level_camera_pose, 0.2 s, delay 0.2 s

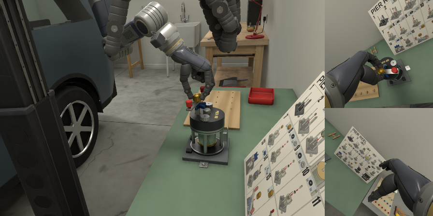R 1 40 257, 0 100 0, 100 0 -8, 96, tips 15 -12 123, 21 106 124, 4 106 125, -13 107 122, -28 104 102. L 77 253 627, 0 100 -1, -99 0 12, 17, tips 14 -30 124, 24 -62 126, 7 -62 125, -10 -43 56, -22 -41 51. Base. Camera 1288, -3 42 91, 100 8 0
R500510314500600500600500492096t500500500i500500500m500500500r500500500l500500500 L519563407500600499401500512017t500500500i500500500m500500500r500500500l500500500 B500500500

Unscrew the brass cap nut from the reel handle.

L519563406500600500411500454002t503485496i498508498m500505498r500499500l501500501
